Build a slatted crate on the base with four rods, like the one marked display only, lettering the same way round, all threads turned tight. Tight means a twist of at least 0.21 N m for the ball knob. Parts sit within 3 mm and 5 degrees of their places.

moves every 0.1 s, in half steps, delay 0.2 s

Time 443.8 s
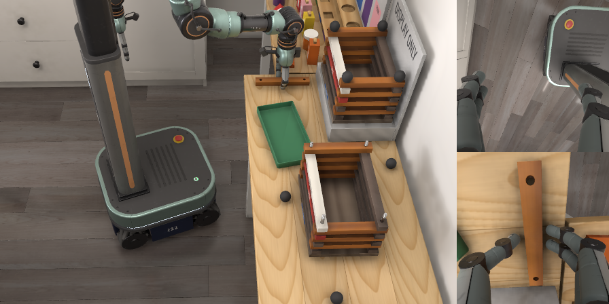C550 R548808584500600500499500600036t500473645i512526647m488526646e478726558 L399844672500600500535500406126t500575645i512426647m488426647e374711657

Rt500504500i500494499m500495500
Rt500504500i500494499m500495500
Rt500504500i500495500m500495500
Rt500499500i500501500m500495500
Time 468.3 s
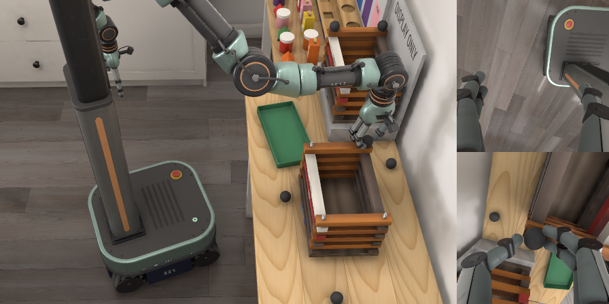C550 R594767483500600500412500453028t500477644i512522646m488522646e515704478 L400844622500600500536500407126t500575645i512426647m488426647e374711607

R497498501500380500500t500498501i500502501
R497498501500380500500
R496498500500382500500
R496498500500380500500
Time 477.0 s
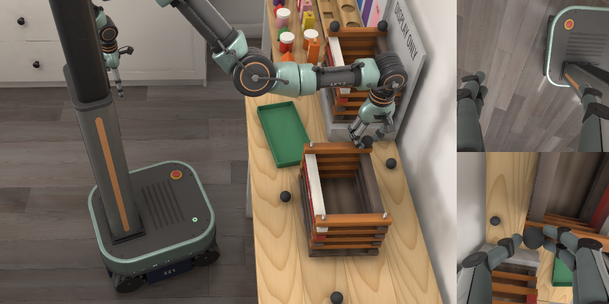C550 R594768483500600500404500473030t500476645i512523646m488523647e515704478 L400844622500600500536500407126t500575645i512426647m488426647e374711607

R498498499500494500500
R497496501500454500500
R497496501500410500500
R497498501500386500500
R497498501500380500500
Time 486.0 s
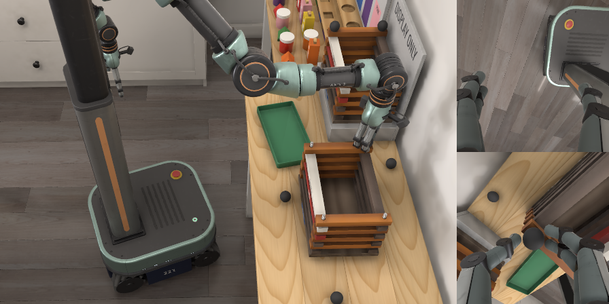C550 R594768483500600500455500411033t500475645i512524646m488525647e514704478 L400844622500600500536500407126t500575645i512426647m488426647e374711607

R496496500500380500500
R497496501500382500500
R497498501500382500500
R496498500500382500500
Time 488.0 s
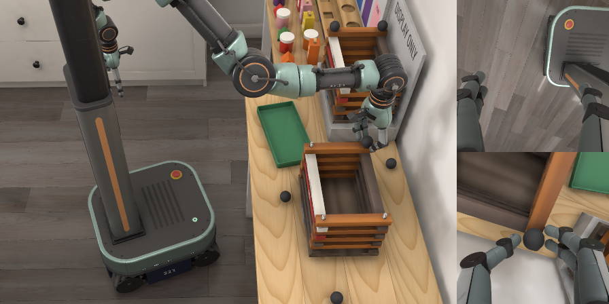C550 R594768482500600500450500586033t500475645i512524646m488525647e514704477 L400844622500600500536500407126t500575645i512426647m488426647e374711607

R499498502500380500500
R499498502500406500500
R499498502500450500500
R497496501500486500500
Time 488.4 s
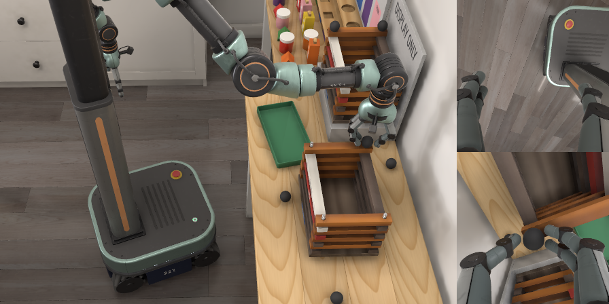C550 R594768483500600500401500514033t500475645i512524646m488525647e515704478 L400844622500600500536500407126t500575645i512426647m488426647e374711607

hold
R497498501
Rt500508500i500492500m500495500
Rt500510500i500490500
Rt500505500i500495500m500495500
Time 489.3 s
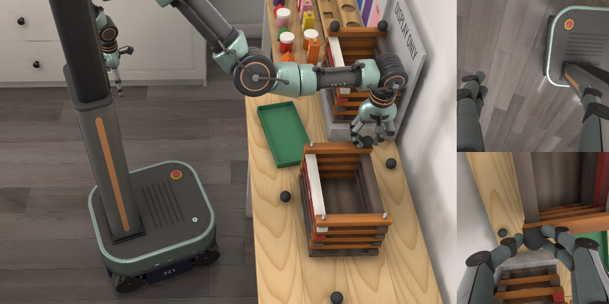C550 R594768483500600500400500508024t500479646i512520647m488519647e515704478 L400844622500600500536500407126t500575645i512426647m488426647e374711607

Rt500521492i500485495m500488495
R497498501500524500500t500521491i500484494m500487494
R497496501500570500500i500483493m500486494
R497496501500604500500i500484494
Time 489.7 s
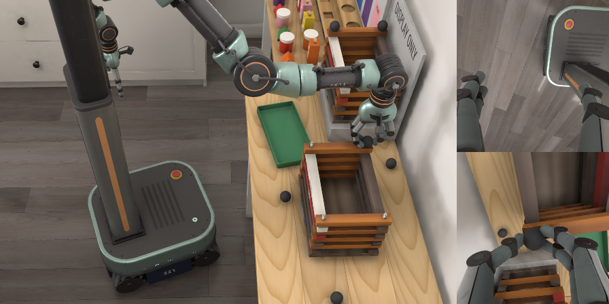C550 R594768483500600500400500510019t500482645i512518647m488517646e515704478 L400844622500600500536500407126t500575645i512426647m488426647e374711607

R496496500500618500500m500487495
R496496500501620498500
R496496500500622500500
R496496500500620500500
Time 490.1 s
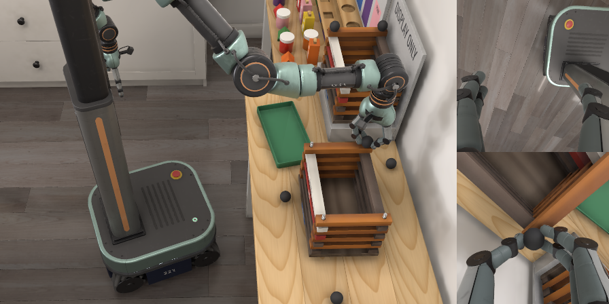C550 R594768482500600500431500572019t500481645i512518647m488517646e515704478 L400844622500600500536500407126t500575645i512426647m488426647e374711607

R496496500500618500500
R496496500500620500500
R496496503500618500500
R496496503500622500500
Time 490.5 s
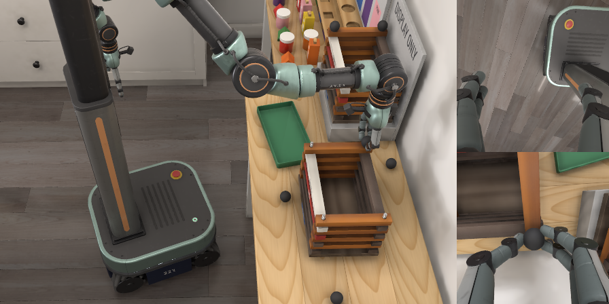C550 R594768482500600500519500598019t500482645i512518647m488517646e514704477 L400844622500600500536500407126t500575645i512426647m488426647e374711607

R496496503500622500500
R496496503500620500500
R496496503500618500500
R496496503500618500500
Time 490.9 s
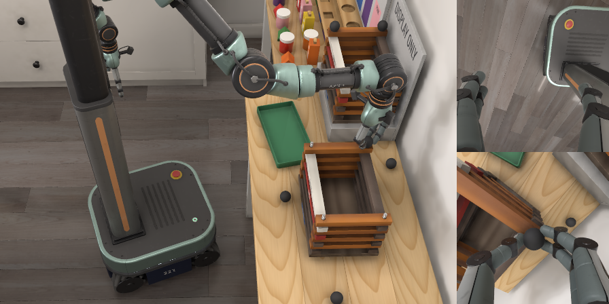C550 R593768482500600500581500559019t500482645i512518647m488517646e514704477 L400844622500600500536500407126t500575645i512426647m488426647e374711607

R496496503500620500500
R498496504500620500500
R498496504500622500500
R499496502500622500500
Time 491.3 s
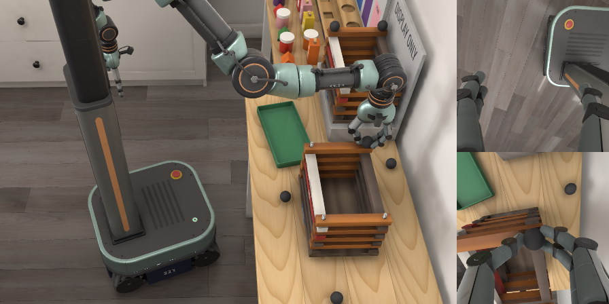C550 R593768483500600500598500480019t500482645i512518647m488517646e514704477 L400844622500600500536500407126t500575645i512426647m488426647e374711607

R499496502500620500500
R499496502500622500500
R499496502500620500500
R499496502500618500500
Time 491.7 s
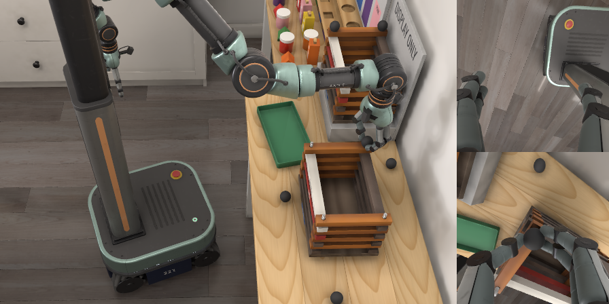C550 R594768483500600500548500413019t500482645i512518647m488517646e514704478 L400844622500600500536500407126t500575645i512426647m488426647e374711607

R499496502500620500500
R500496500500622500500
R500496500500622500500
R498496499500620500500
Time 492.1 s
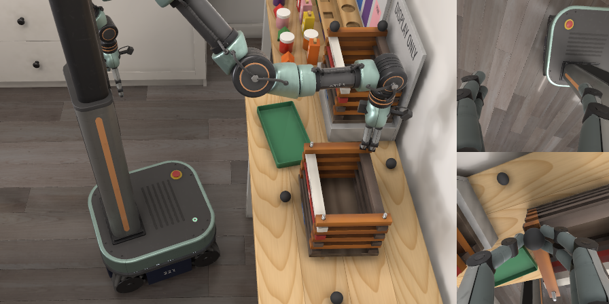C550 R594768483500600500467500406019t500482645i512518647m488517646e514704478 L400844622500600500536500407126t500575645i512426647m488426647e374711607

R498496499500618500500
R498496499500594500500
R497496501500550500500
hold
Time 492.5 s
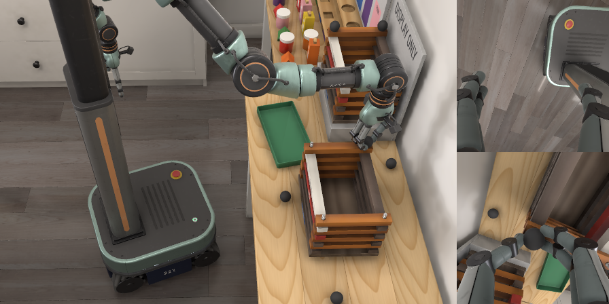C550 R594768483500600500406500467019t500482645i512518647m488517646e515704478 L400844622500600500536500407126t500575645i512426647m488426647e374711607

hold
Rt500521491i500483493m500486495
Rt500524489i500481492m500484494
Rt500523489m500485494
Rt500521491i500483493m500486495
R497494501t500523489i500481492m500484494
Rt500519492i500484494m500487495
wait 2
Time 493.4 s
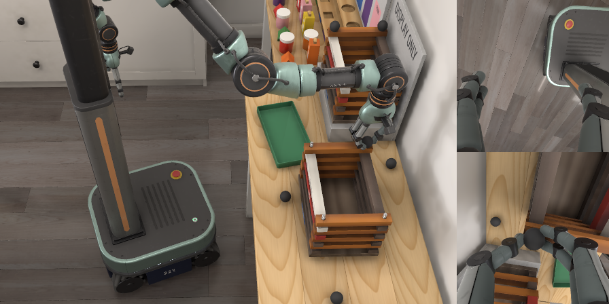C550 R594768483500600500404500473019t500482645i512518647m488517646e515704478 L400844622500600500536500407126t500575645i512426647m488426647e374711607

Rt500510496i500492497m500493498
Rt500501500i500499500m500499500
Rt500499500i500501500m500501500
Rt500498500i500502500m500503500
Rt500497499i500503499m500504499
Rt500495499i500505499m500505499
Rt500496500m500504500
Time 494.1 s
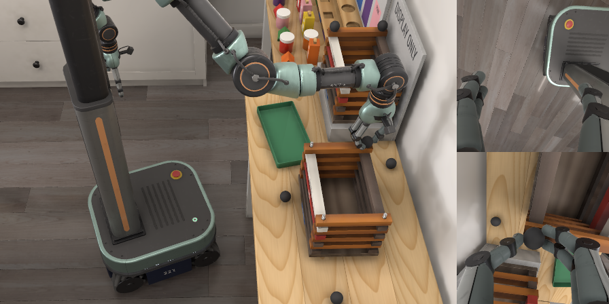C550 R594768483500600500404500473024t500479646i512521647m488520647e515704478 L400844622500600500536500407126t500575645i512426647m488426647e374711607

Ri500502500
R497498501500474500500
R497498501500430500500
R497498501500394500500
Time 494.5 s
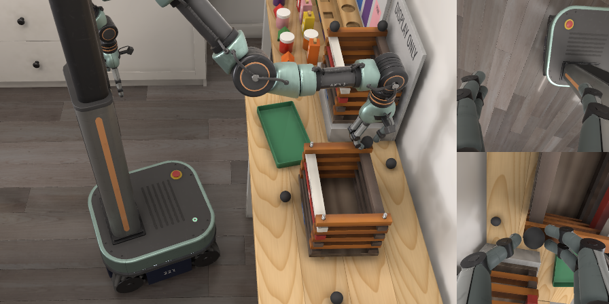C550 R594768483500600500404500472032t500475645i512525646m488524646e515704478 L400844622500600500536500407126t500575645i512426647m488426647e374711607

R496498503500382500500
R496498503500380500500
R496498500500380500500
R496498500501378498500
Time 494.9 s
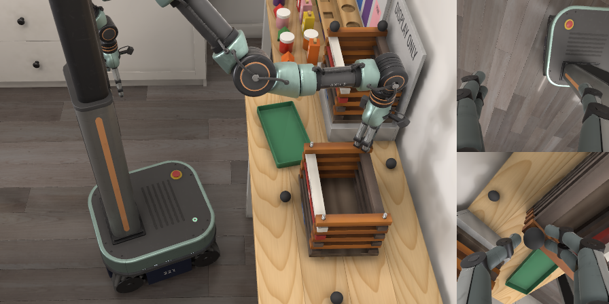C550 R594768483500600500447500416033t500475645i512525646m488524646e515704478 L400844622500600500536500407126t500575645i512426647m488426647e374711607

R496498500501380498500
R496498500498378499500
R496498498498378499500
R497498501500380500500
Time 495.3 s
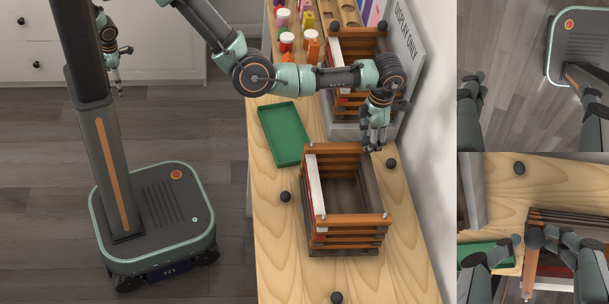C550 R594768483500600500529500404033t500475645i512525646m488524646e514704478 L400844622500600500536500407126t500575645i512426647m488426647e374711607

R498498499500380500500
R498496499500382500500
R496498498500380500500
R496498498500382500500
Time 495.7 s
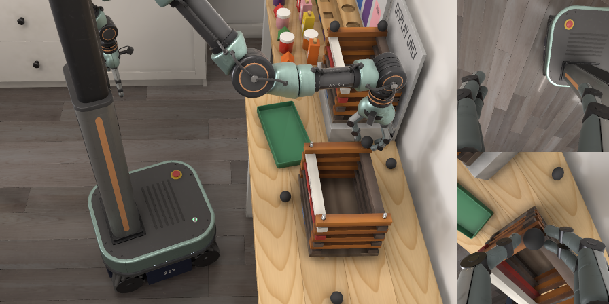C550 R593768483500600500595500469033t500475645i512525646m488524646e514704478 L400844622500600500536500407126t500575645i512426647m488426647e374711607

R498498499500380500500
R498496499500404500500
R497496501500452500500
R497498501500486500500
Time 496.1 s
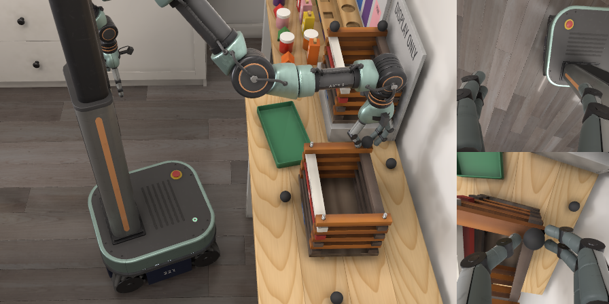C550 R593768483500600500591500540033t500475645i512525646m488524646e514704477 L400844622500600500536500407126t500575645i512426647m488426647e374711607

hold
hold
R498498499t500505500i500492500m500492500
Ri500490500m500490500
Rt500505500i500495500m500495500
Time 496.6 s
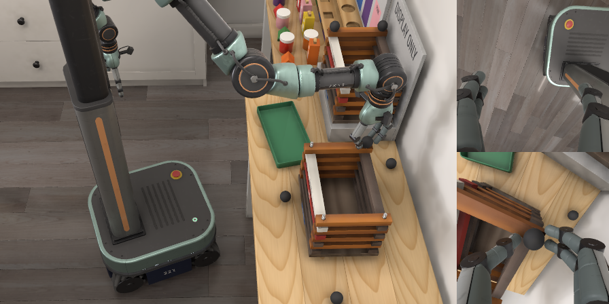C550 R593768483500600500586500551032t500475645i512524646m488524646e514704477 L400844622500600500536500407126t500575645i512426647m488426647e374711607

R498498499t500505500i500495500m500501500
Rt500511496i500493497m500491497
Rt500520491i500485494m500482493
Rt500521490i500484493m500481492
R498496499500508500500i500484494m500481493
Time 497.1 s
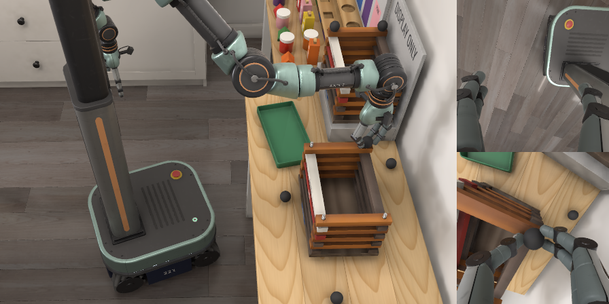C550 R593768483500600500586500551020t500481645i512517646m488519647e514704477 L400844622500600500536500407126t500575645i512426647m488426647e374711607

R497496501500546500500
R497496501500590500500
R497496501500616500500
R497496501500618500500
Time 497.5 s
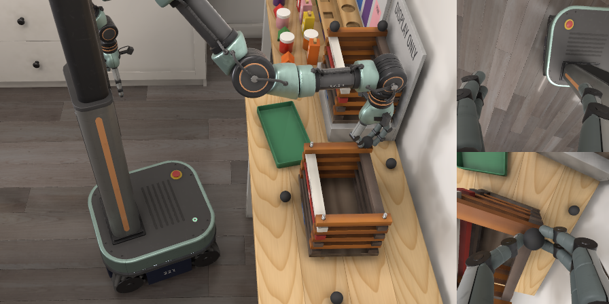C550 R593768483500600500595500532019t500481645i512516646m488518646e514704477 L400844622500600500536500407126t500575645i512426647m488426647e374711607

R499496502500620500500
R499496502500620500500
R499496502500620500500
R499496502500620500500
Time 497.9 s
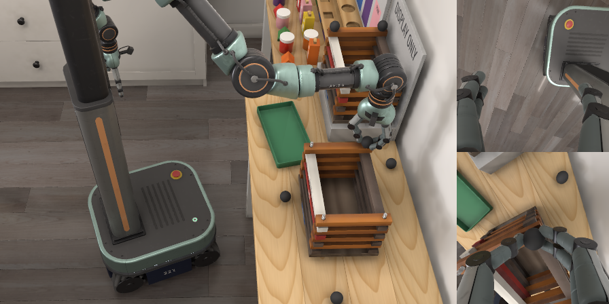C550 R594768483500600500581500442018t500481645i512516646m488517646e514704478 L400844622500600500536500407126t500575645i512426647m488426647e374711607

R499496502500622500500t500523489i500482493m500481492
R499496502500622500500t500526487i500480492m500478491
R499496502500622500500t500528485i500478490m500476490
R497496501500616500500
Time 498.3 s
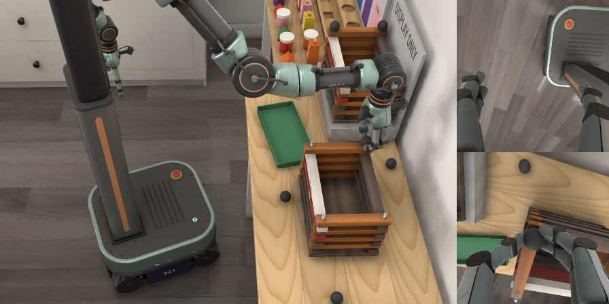C550 R594768483500600500521500402018t500482645i512516646m488517646e514704478 L400844622500600500536500407126t500575645i512426647m488426647e374711607

R497496501500582500500i500479491
R496496500500548500500i500480491m500475489
R495496502500524500500
R495496502500512500500
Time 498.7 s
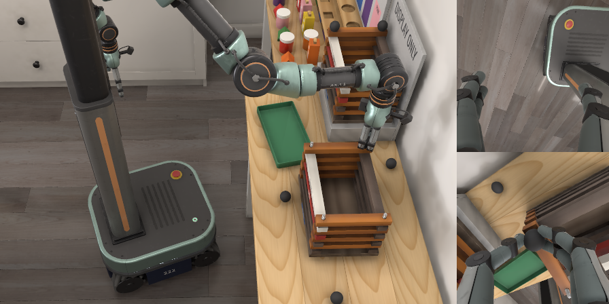C550 R594768483500600500453500412017t500482645i512515646m488518647e515704478 L400844622500600500536500407126t500575645i512426647m488426647e374711607

hold
R495496502502504501500
hold
hold
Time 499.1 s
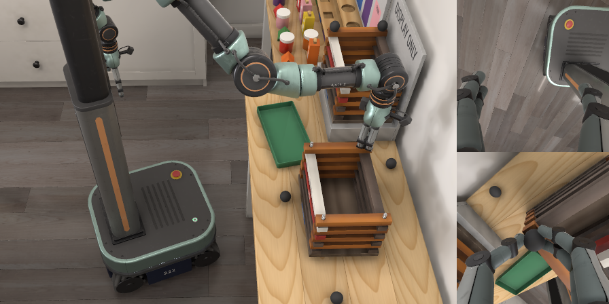C550 R594768483500600500449500414018t500482645i512515646m488518647e515704478 L400844622500600500536500407126t500575645i512426647m488426647e374711607

Rt500522490i500485494m500480492
Rt500508497i500495498m500493498
Rt500499500i500501500m500501500
Rt500498500i500502500m500502500
Rt500498500i500503500m500503500
Rt500497500i500504500m500503500
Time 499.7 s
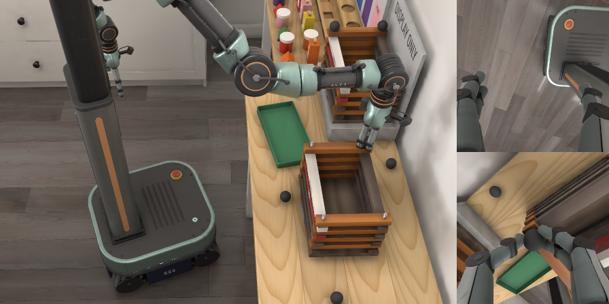C550 R594768483500600500449500414020t500480645i512515646m488520647e515704478 L400844622500600500536500407126t500575645i512426647m488426647e374711607

Rt500494500i500509500m500506500
Rt500494500i500510500m500504500
Rt500497500i500507500
Ri500502500
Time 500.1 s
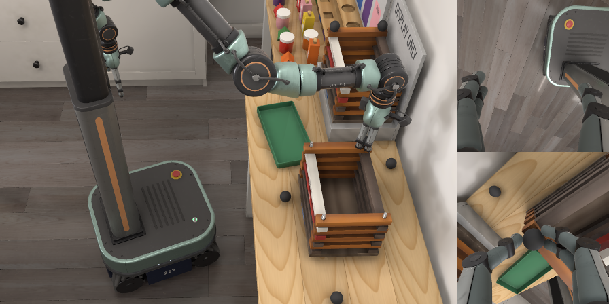C550 R594768483500600500448500415032t500475645i512523646m488525647e515704478 L400844622500600500536500407126t500575645i512426647m488426647e374711607

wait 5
R498498499
hold
hold
hold
R497482501498482499500t500497500i500502500m500503499
R497462501498462499500
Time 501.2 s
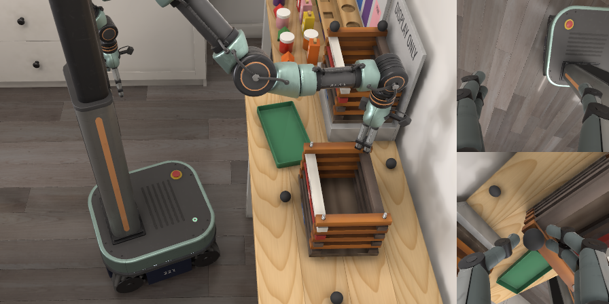C550 R594768483500600500448500415037t500473645i512527646m488526647e515704478 L400844622500600500536500407126t500575645i512426647m488426647e374711607

R498440499500438500500m500503500
R498426499500420500500
R497414501500408500500
R497414501500404500500
